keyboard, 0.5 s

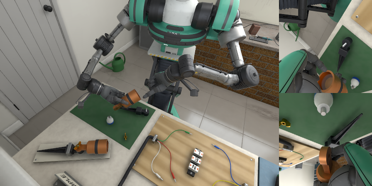R -42 528 434, 92 -7 -38, 22 91 35, 33, tips 20 24 124, 24 69 125, 7 75 124, -10 44 55, -22 42 51. L 47 475 444, -79 56 -23, -19 -60 -78, 35, tips 15 -11 124, 15 -79 125, 6 -43 74, -10 -40 66, -21 -39 60. Base. Camera 1481, 2 72 69, 100 -3 0

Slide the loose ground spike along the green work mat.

R> a6 f2 w4 k18 q11 j2 x15 L> a1 f8 w4 i10 q18 x1 thumb -1 5 1 index -1 -9 1 middle 0 -1 2 ring 0 0 2
